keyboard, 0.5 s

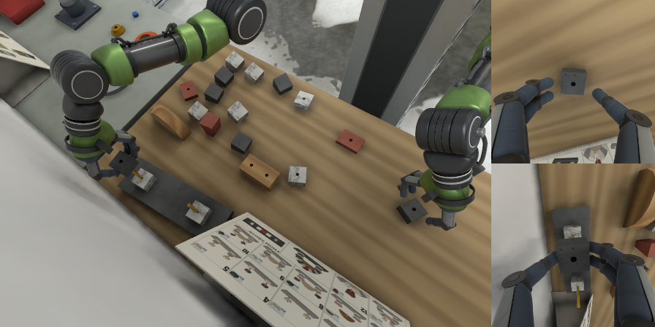R -365 581 282, 1 100 1, 52 -2 86, 38, tips 0 -27 144, 12 28 146, -12 28 146. L 305 677 182, 0 100 0, 41 0 -91, 58, tips 0 38 145, 12 -37 146, -12 -37 146. Base. Camera 739, -12 91 41, 99 13 0

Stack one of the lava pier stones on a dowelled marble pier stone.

R> d1 f14 x15
